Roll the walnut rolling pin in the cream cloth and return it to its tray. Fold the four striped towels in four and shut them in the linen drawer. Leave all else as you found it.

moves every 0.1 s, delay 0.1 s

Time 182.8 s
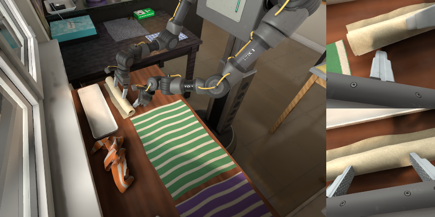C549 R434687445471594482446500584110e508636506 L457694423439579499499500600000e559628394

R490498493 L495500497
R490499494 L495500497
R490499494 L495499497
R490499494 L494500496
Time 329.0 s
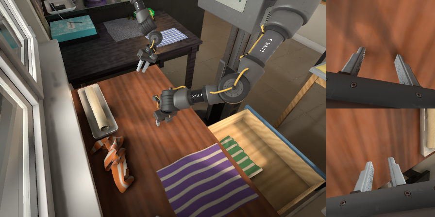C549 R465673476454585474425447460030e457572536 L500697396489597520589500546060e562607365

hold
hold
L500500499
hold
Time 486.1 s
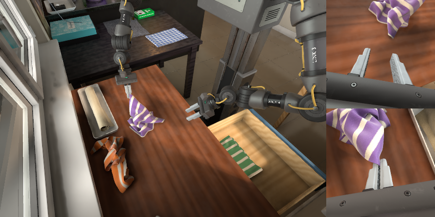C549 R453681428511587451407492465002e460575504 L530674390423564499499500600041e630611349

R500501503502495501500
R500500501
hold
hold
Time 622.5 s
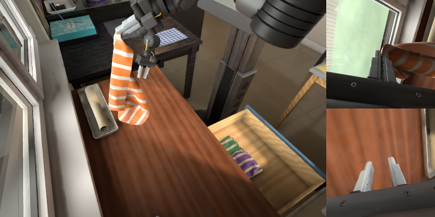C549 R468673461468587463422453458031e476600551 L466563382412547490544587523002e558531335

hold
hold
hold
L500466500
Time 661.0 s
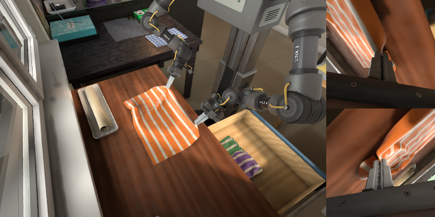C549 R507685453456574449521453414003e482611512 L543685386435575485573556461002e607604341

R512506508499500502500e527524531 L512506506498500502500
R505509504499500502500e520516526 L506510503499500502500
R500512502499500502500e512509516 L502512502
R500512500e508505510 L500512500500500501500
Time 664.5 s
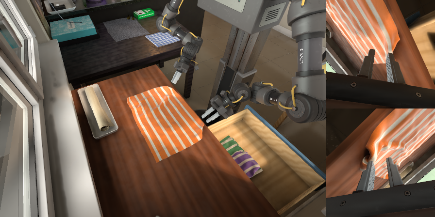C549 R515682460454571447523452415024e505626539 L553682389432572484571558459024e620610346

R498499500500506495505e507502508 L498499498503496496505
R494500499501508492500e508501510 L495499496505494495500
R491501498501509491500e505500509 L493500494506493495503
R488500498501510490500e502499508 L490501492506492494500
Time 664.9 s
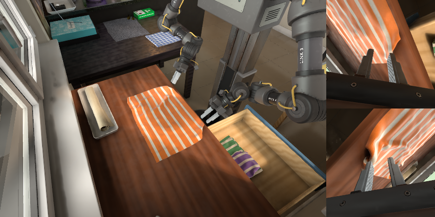C549 R514682459455574451514451414029e507627541 L552682388436575483575556465029e618608345

R486500498501511489505e500498508 L488501491507492493500
R484501497501512488500 L486501490508492492500
R484501496501512488503 L485501489508492492505
R483500495501512488500 L485501488507491492500e481476483
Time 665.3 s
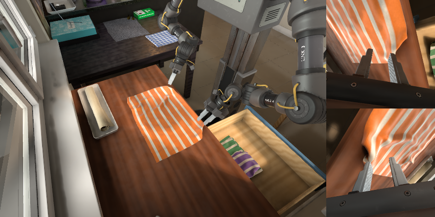C549 R509682458459581459493452412034e507626544 L547683385445582484583552479032e612602339

R483500495501512488500 L485500488507491492503e480480487
R483500496501512489500 L486500489507492493500e481485491
R484500496501511489500e548518508 L487501489508492493500
R484500496500511489505e559522494 L487502489508492492500
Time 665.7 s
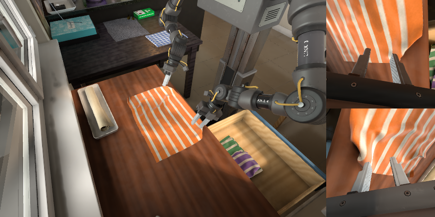C549 R502683456466588467471457415037e510626550 L541683380455588486589545494040e605595334

R482501498501512489500e567523476 L486502488508491491500
R481502498501513488500e568521458 L485502487508491491505
R481502498502514488500e558515444 L485502488508491491500
R482502497502514488505e543509439 L485503488508490491500
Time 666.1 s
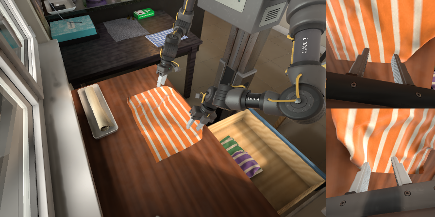C549 R495683455476593472451464421042e536635541 L535683376465593491593535509045e597592333

R483502496502513488500e526503441 L486503490508490492500
R485501495501512489500e511499450 L488502491507491492500
R490500496501508493500e499498470 L493500495505495495500
Re493498487 L497499499502498498503
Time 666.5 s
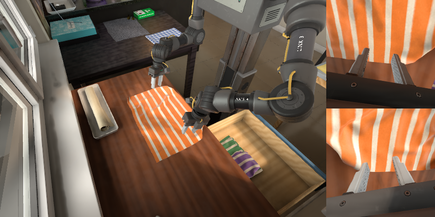C549 R489684454488597478432476431047e550637518 L529685371477597498594523525045e589591334

Re489499496 L501500501
Re489499496
Re489500495
Re489499495
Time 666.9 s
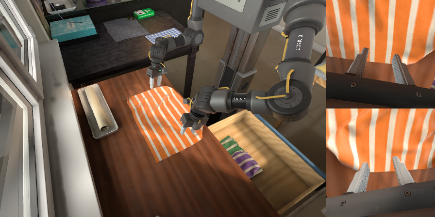C549 R488684453489597479429478433047e546636515 L529684371479598499594521527048e588591334

Re487499495
Re485498496
R499500500500500499503e487498493 L499500500500499499500
R496500499500504496500e496497478 L497501498502497497503
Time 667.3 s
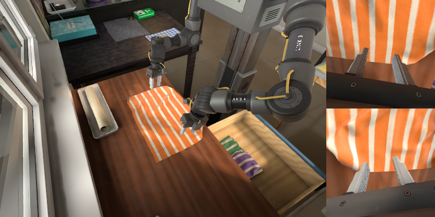C549 R488684453489597479429478433047e541636514 L529685371479598499594521527048e588591334

R494503497500508492500e503495465 L493502496505494495500
R494506495501510490500e501495469 L493506495506494495500
R495509495501509491500e496496483 L493509495506494495500
R494513497501508493500 L495514497505494495500
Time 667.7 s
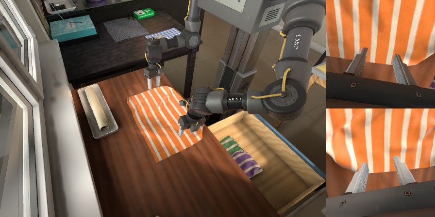C549 R486685453494598479423482438050e540634504 L527685370483599502593515533051e585591335

R494517499501508493500 L494516498504494495500
R494518499501507493500 L495518499504495496500
R496517498500507494500 L495517499504495497500
R497514498500506495500 L498514498503496497500
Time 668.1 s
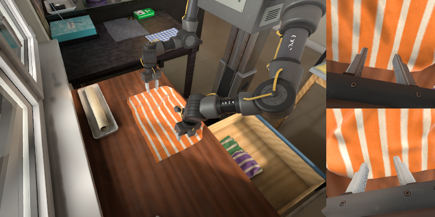C549 R484692451504598481415494448050e534634504 L524692368490599508591506542051e580593339

R499510499501505496500 L499510498503497497500
R500505499500503497500 L500505499502498498500
hold
hold
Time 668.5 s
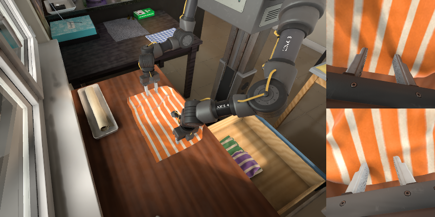C549 R483696450509598481411499454050e530633505 L524696368493599512589500546051e578595341

hold
hold
R500500500 L500501500
R500501500 L500502500
R500502500 L500503501
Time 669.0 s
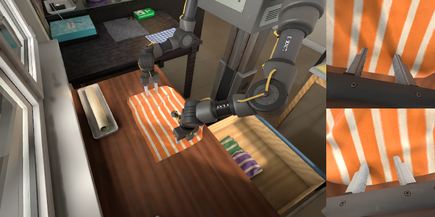C549 R483696450509598481411499454050e530633505 L524696368493599512589500546051e578595341

R500502500 L500502501
R500502500 L500502501
R500502499 L500503500500500500497
R500503499500500500495 L500503500500500500493
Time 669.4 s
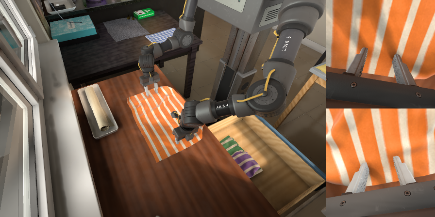C549 R483697450509598481411499454050e530633506 L524697368493599512589500546051e578596342

hold
R500503500500500500494 L500503500500500500490
hold
R500502500500500500495 L500503500500500500505
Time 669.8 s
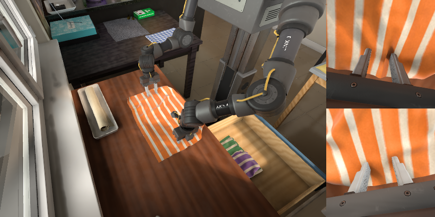C549 R483697450509598481411499454045e529633506 L524697368493599512589500546036e577596342

hold
hold
hold
R499502500500500500496 L500502500500500500495
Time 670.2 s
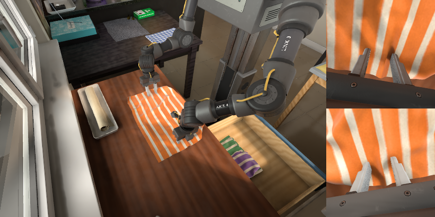C549 R483697450509598481411500454040e530633506 L524697368493599512589500546040e577596342

hold
L500503500
hold
hold
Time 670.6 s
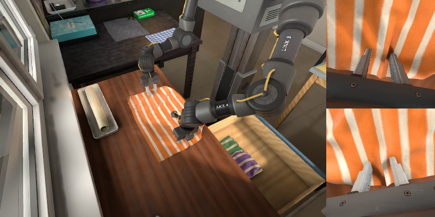C549 R483697450509598481411500454036e529633506 L524697368493599512589500546036e577596342

hold
R500502500500500501495 L500502500500500500495
hold
R500502500500500500494
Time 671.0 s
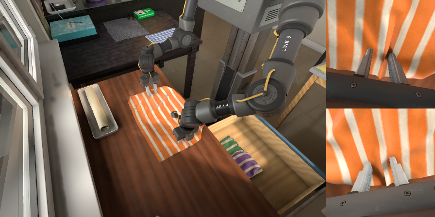C549 R483697450509598481411499454036e529633506 L524697368493599512589500546031e577596342

R499502500500500500490 L500503500
hold
R500502500500500500509
hold
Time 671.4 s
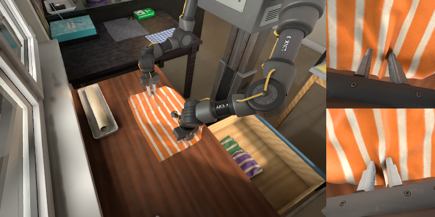C549 R483697450509598481411499454022e529633506 L524697368493599512589500546031e577596342

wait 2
L500502499
R500502500500500500495 L500502499500500500495
hold
L500503500
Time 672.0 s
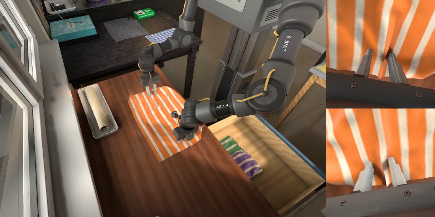C549 R483697450509598481411499454031e529633506 L524697368493599512589500546031e577596342

hold
R500503500
hold
R500502500500500500495 L500502500500500500496
hold
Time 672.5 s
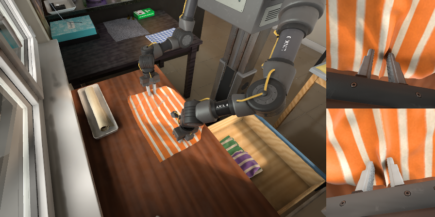C549 R483697450509598481411499454026e529633506 L524697368493599512589500546026e577596342

L500503500
hold
R500502500500500500496 L500503500500500500495
hold
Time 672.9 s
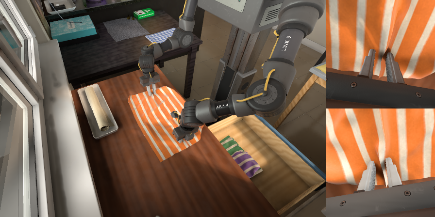C549 R483697450509598481411499454018e529633506 L524697368493599512589500546018e577596342

hold
R499503500
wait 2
R500501501500500500493 L499501499500500500493
R500500501500500500491 L500500499500500500491
hold
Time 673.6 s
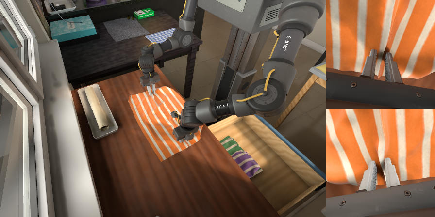C549 R483697450509598481411499454017e529633506 L524697368493599512589500546017e577596342

R500499500500500500495 L500500500
L500499500500500500497
R500500500500500500503
L500500500500500500506
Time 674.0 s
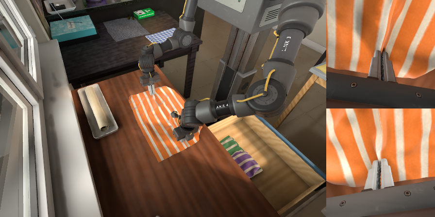C549 R483697450509598481411499454004e530633506 L524697368493599512589500546002e578596342

hold
hold
R500500500500500500495 L500500500500500500495
R500499500
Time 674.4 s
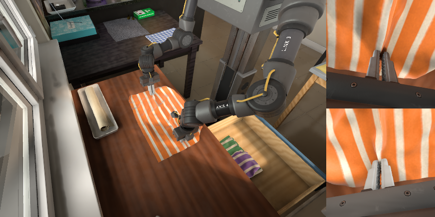C549 R483697450509598481411500454005e530633506 L524697368493599512589500546006e578596342

hold
hold
hold
L500499501
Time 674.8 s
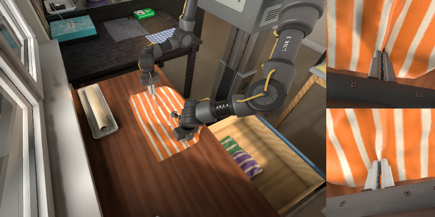C549 R483697450509598481411500454005e530633506 L524697368493599512589500546002e578596342

hold
L500500500
hold
L500500500
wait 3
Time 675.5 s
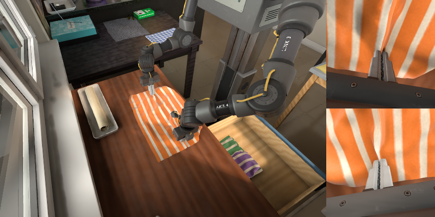C549 R483697450509598481411500454002e530633506 L524697368493599512589500546002e578596342

hold
Re496500503
Re488499507
Re480498510
Re476497512
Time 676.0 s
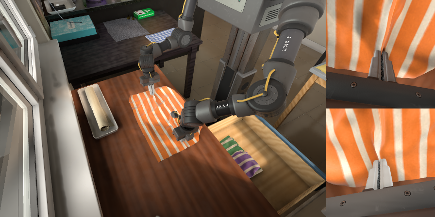C549 R483697450508598482411499454002e528633507 L524697368493599512589500546002e578596342

Re475496513
Re474494514
R500500500e473493515
R500499500499500500500e472492516
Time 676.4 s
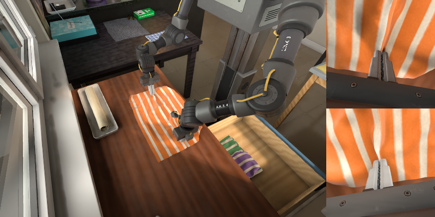C549 R483697450509598482411499454002e518631512 L524697368493599512589500546002e578596342

Re472491515
Re472489514
Re467485514
Re465483513
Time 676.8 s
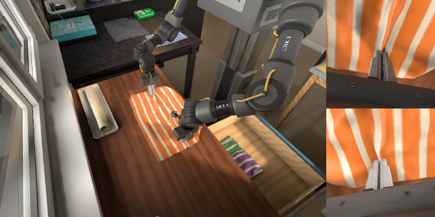C549 R483697450508598481411499454002e509629517 L524697368493599512589500546002e578596342

R500500500e471485509
Re466481509
Re466479507
Re473482504
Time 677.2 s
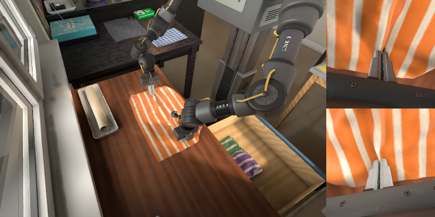C549 R483697450508598481411499454002e496622522 L524697368493599512589500546002e578596342

Re474481502
Re475480500
Re476480498 L500499500
R500498500 L500498500500500501500
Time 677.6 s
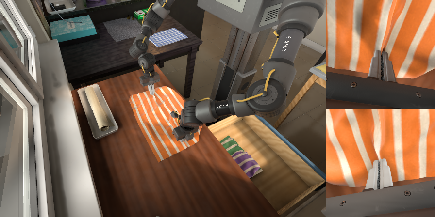C549 R483697450508598481411499454002e486615523 L524697368493599512589500546002e578596342

R499495499499499501500 L500495499500500502500
R499491498498499502500 L500491499499500503500
R497487498498499503500 L500487499499500504500
R497484497497499503500 L500484498499499504500
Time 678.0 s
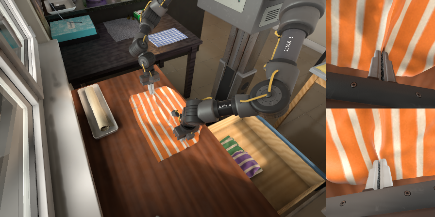C549 R483694450507598479411497454002e482611524 L524694368490599511589504546002e579595340

R496482496497499503500 L499483497499499504500
R495482496497500503500 L499482497499500504500
R495482495498500504500 L499482497499500504500
R496482495497499505500e493493503 L499481496499500504500
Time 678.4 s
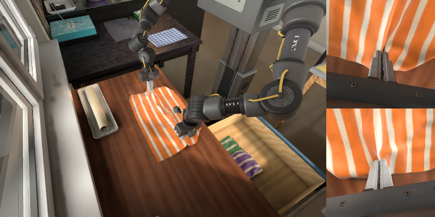C549 R481687448503597476412491453002e480610526 L523687366485598509588509547002e584592337

R496481494497499505500e494493503 L498481495498500505500
R496481493497500505500e495494502 L497481493497500506500
R495480492497500506500 L495480492497500506500
R495479491497500507500 L495479490497500506500
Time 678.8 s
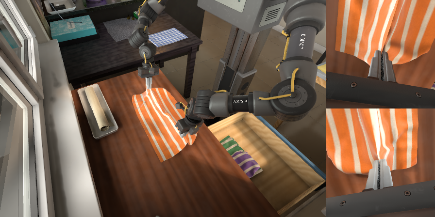C549 R479680446496596472413483453002e478607527 L522680364478597506587517546002e588589333

R495479490496500506500 L494479489497500507500
R496479488496500506500 L495479488496500507500
R495479488496500507500 L494479488496500507500
R495479488497500507500 L494480488497500506500
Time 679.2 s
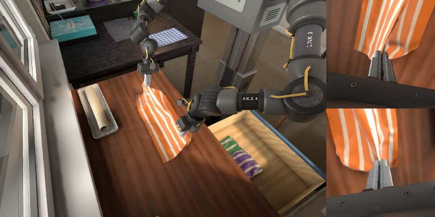C549 R477671441488594467415473454002e476605526 L520671360469595502585527545002e592585330

R494481488497500506500 L493482488497500506500
R494483487497500506500 L493483487497500506500
R493483485496500506500 L493483485496500507500
R492483484496500507500 L492483484496500507500
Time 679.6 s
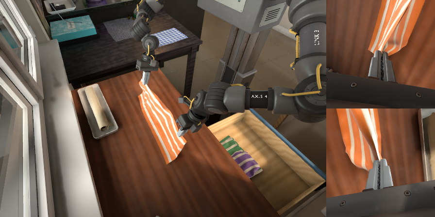C549 R475664436480591463418464456002e475604524 L517664354461592498582536544002e596581327

R491482483496500507500 L491482482496500507500
R491483482497500507500 L490483482497499507500
R490484481497500507500 L491485482497500507500e509490495
R491486483497500506500 L492487483497500506500e508492496
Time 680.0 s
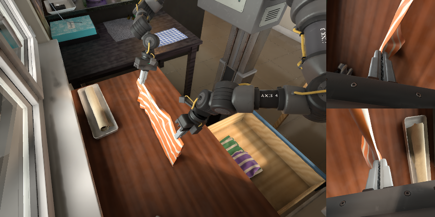C549 R472658430473587459421455457002e474602520 L514658348454588493579545543002e601578325

R492488486496500506500 L492488485497500506500e508494497
R495490489496501505500 L494490489497500505500
R497493493497501505500 L497493493497500505500
L498496497
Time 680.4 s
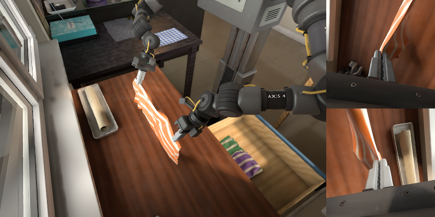C549 R468653424465582455425447460002e473601517 L511653342446584489575553540002e604576324

R499499499
hold
hold
L500500500
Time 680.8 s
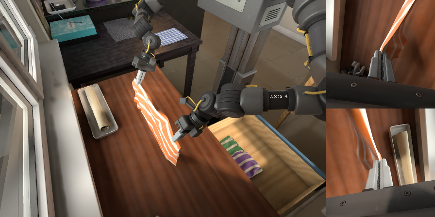C549 R468652423463581455426445461002e473601517 L511652341445583489574555540002e605576324

hold
hold
hold
hold
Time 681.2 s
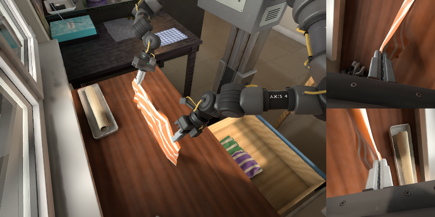C549 R468652423463581455426445461002e473601517 L511652341445583489574555540002e605576324

hold
hold
hold
hold
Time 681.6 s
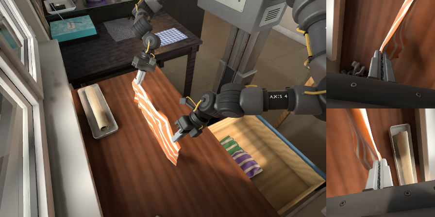C549 R468652423463581455426445461002e473601517 L511652341445583489574555540002e605576324

hold
hold
hold
hold
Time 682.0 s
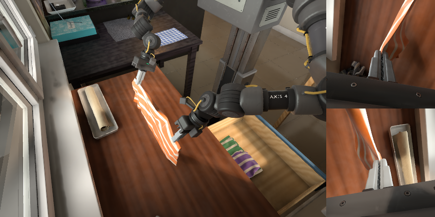C549 R468652423463581455426445461002e473601517 L511652341445583489574555540002e605576324

hold
hold
hold
R503501501 L503502501
R505503503500499501500 L506504502499500501500
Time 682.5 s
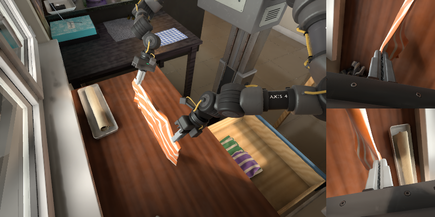C549 R468652423463581455426445461002e473601517 L511652341445583489574555540002e605576324

R510507505 L510507503
R512509507499500502500 L514508504499500502500
R516512508 L517510505499500502500
R518513509499500502500 L519512506499500502500
